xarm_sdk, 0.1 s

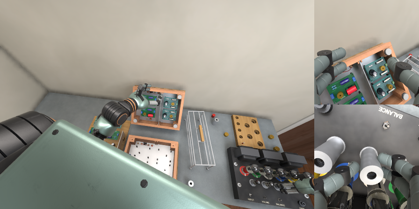R 418 -540 913, 0 4 -100, -61 79 3, 26, tips 0 -19 143, 12 23 146, -12 25 146. L 472 218 1193, 90 -20 -38, -25 -96 -10, 59, tips 0 39 146, 12 -37 147, -12 -37 147. Base. Camera 116 29 1681, 50 24 -83, 43 -90 0
right.set_servo_cartesian([417.8, -540.1, 912.6, 178.1, 1.3, -142.2])
right.set_gripper_position(173)
right.move_thumb(0.0, -18.6, 143.4)
right.move_index(11.5, 23.4, 146.2)
right.move_middle(-11.5, 25.1, 146.5)
left.set_servo_cartesian([472.1, 218.2, 1192.6, -165.0, -66.9, -28.4])
left.set_gripper_position(399)
left.move_thumb(0.0, 38.8, 145.5)
left.move_index(11.5, -37.5, 146.9)
left.move_middle(-11.5, -37.5, 146.9)
base.move(0.0, 0.0, 0.0)

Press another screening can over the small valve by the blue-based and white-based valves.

right.set_servo_cartesian([417.1, -539.5, 921.3, 178.5, 1.1, -142.1])
right.move_thumb(0.0, -18.7, 143.3)
right.move_index(11.5, 22.4, 146.0)
right.move_middle(-11.5, 23.8, 146.5)
left.set_servo_cartesian([471.8, 218.6, 1192.6, -165.1, -66.9, -28.3])
left.set_gripper_position(401)
left.move_thumb(0.0, 38.8, 146.2)
left.move_index(11.5, -37.8, 146.9)
left.move_middle(-11.5, -37.8, 146.9)
base.move(0.0, 0.1, 0.0)
